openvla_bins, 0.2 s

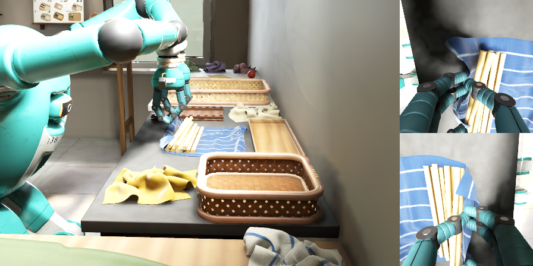R -87 -39 1293, 0 96 26, -99 -2 10, 0, tips 0 -2 142, 12 4 145, -12 4 145. L -74 -70 1400, 0 96 27, 99 3 -10, 0, tips 0 6 146, 12 -7 147, -12 -5 147. Base. Camera 391, 0 -96 -27

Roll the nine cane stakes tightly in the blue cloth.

128 128 128 128 128 128 0 128 122 130 128 132 130 128 133 130 128 128 128 128 128 128 0 128 128 128 128 128 128 128 128 128 128 128 128
